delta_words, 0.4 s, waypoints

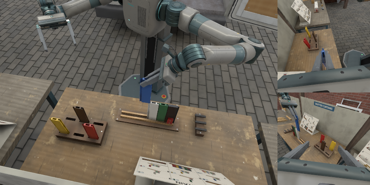R -387 560 726, 35 46 -81, -91 -4 -42, 128. L 32 610 529, -67 73 13, 18 -1 98, 12. Base. Camera 955, 1 79 61, 100 -1 0

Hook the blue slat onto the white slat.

R right 0 tipaway 0 L down 126 away 1 tipaway 0 close 12 B500500500
